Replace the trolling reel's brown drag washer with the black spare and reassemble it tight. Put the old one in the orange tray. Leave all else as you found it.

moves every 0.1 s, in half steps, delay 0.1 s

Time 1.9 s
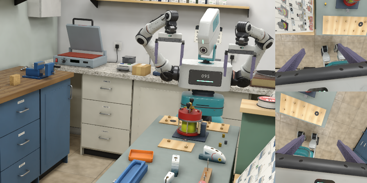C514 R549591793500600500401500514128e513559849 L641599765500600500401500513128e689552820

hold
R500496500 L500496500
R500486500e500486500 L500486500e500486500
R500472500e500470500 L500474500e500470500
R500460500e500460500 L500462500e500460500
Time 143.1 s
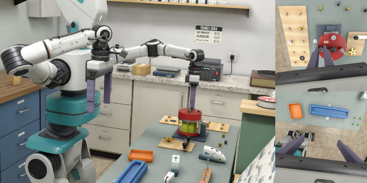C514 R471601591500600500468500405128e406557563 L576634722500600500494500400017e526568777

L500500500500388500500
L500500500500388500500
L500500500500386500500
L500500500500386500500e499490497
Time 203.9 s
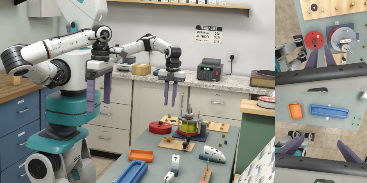C514 R471601591500600500468500405128e406557563 L547630717500600500596500471025e520560785

L578468455
L568484463
L551502474
L533516483
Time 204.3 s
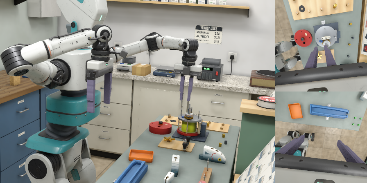C514 R471601591500600500468500405128e406557563 L565620707499600500596501470025e526558769

L516534494
L506546499
L502550501499500497500e503512507
L500546500
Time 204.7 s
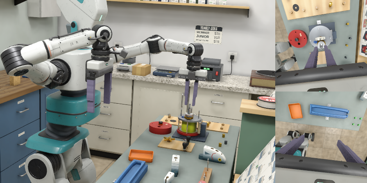C514 R471601591500600500468500405128e406557563 L571626704499600500596501470025e528561765

L498532499
L500524500
L500520500
L500516500
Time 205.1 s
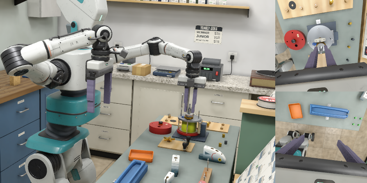C514 R471601591500600500468500405128e406557563 L571633704500600500596500470025e528563766

L502510501
hold
hold
hold
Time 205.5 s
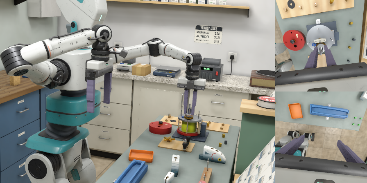C514 R471601591500600500468500405128e406557563 L571636704500600500596500470025e528564766

L502498501
L502494501500500500482
L500494500
hold
hold
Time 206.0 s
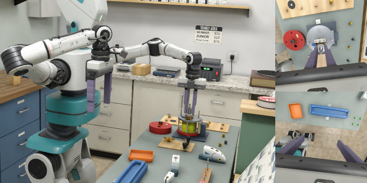C514 R471601591500600500468500405128e406557563 L571635704500600500596500470025e528564766

hold
hold
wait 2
L500494500
L500486500
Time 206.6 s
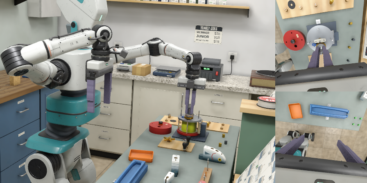C514 R471601591500600500468500405128e406557563 L571635704500600500596500470013e528564766

L500474500
L500468500
L500468500
L500474500
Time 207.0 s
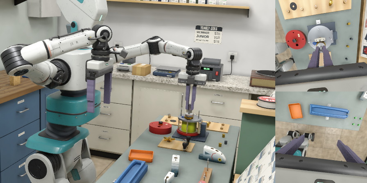C514 R471601591500600500468500405128e406557563 L571629704500600500595500470013e528562766

L500486500
hold
hold
L500488500
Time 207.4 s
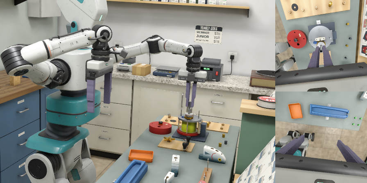C514 R471601591500600500468500405128e406557563 L571626704500600500596500470013e527561766

L500474500
L500464500
L499464502
L498472513
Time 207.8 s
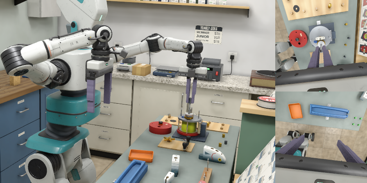C514 R471601591500600500468500405128e406557563 L571621704500600500596500470013e527559765

L497486529
L496502553
L496514572
L493526587e479512572
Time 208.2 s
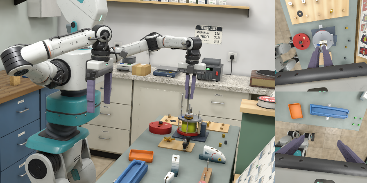C514 R471601591500600500468500405128e406557563 L570619713500600500595500470013e525558771

L492538595e472518578
L492550598e471528577
L494560597
L492570591502500501500
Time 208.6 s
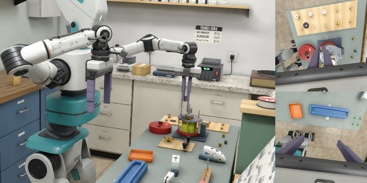C514 R471601591500600500468500405128e406557563 L569626731500600500595499470013e519562788

L494576582
L495580566
L496582550
L498574532
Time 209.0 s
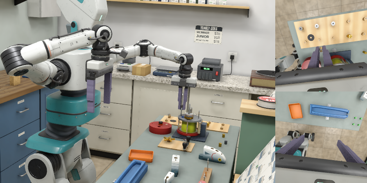C514 R471601591500600500468500405128e405557563 L567645750500600500595500470013e513571800

L499562516
L500544507
L499532502e501500498
L500524500e501500498
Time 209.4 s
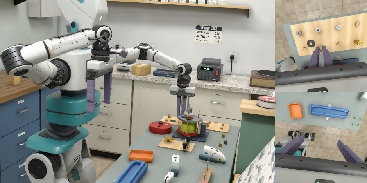C514 R471601591500600500468500405128e406557563 L567658754500600500595500470013e512576802

L501518498500500500512
L500510500
hold
hold
